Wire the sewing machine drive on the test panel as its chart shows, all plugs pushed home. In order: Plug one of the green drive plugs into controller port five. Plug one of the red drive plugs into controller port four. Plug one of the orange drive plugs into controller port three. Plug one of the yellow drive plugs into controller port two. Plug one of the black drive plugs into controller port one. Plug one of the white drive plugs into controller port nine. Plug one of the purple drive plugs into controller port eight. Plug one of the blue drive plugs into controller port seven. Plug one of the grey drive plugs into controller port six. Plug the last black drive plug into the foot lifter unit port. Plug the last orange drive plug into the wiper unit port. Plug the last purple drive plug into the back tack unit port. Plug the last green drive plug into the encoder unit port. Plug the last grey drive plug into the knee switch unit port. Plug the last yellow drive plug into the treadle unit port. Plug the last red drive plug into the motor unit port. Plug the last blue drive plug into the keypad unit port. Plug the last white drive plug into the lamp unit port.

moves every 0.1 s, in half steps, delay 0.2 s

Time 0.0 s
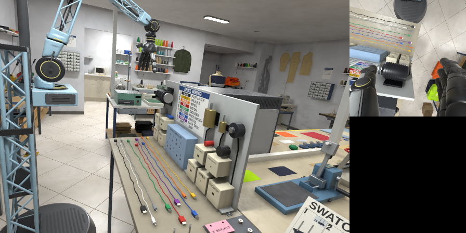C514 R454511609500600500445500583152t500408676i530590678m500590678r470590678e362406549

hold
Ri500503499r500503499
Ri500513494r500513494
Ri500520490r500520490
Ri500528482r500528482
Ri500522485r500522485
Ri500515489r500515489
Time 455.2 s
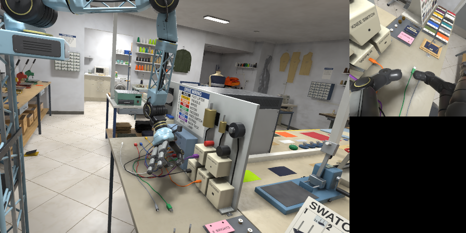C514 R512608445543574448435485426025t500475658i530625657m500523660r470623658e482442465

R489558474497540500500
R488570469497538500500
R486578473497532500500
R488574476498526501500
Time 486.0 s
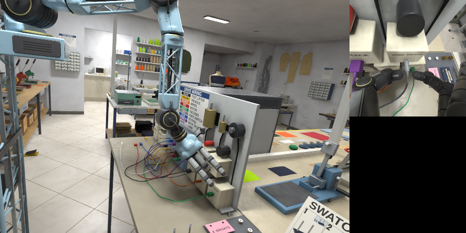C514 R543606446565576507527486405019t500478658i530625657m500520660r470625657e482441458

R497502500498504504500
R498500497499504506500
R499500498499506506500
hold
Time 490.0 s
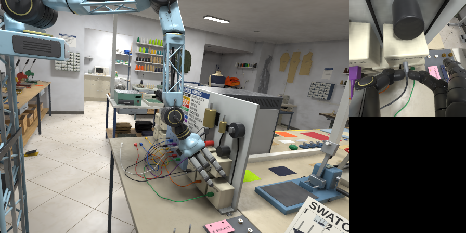C514 R545606447562579503523486404005t500481659i530598675m500510661r470599674e481440461

Rt500491500i500512491m500512502r500513490
Rt500497500i500507494m500504501r500508493
Rt500500499i500504497
Rm500499500
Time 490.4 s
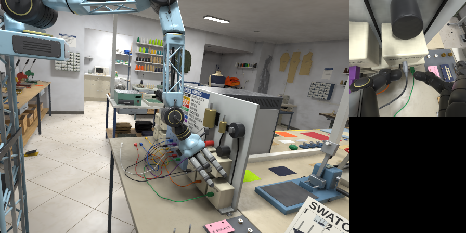C514 R545606446562579503523486404028t500473659i530621660m500525660r470620661e481440461

Rr500504496
Rr500505496
hold
hold
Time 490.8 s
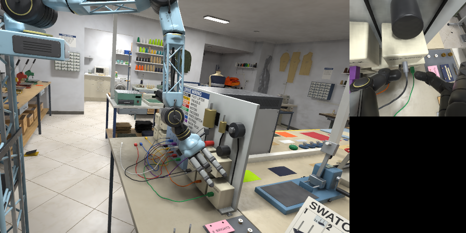C514 R545606446562579503523486404029t500473658i530625657m500525660r470621660e481440461

Rr500501499
R496492501
R490478500
R477468506
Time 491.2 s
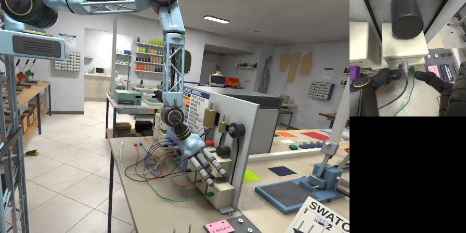C514 R545606446562579503523486404029t500473658i530625657m500525660r470625657e481440461

R459466514e490462521
R437466529501498502500e488460532
R419468542
R410472553501498504500
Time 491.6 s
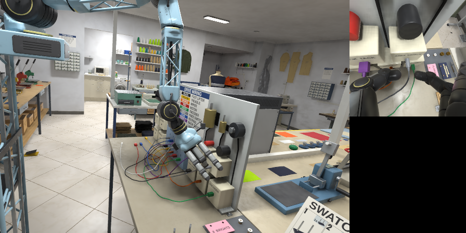C514 R539600448562579503523486404029t500473658i530625657m500525660r470625657e480434463

R407478562501496504500
R414484572502496503500
R422494581502496503500e485488566
R434502590501496504500
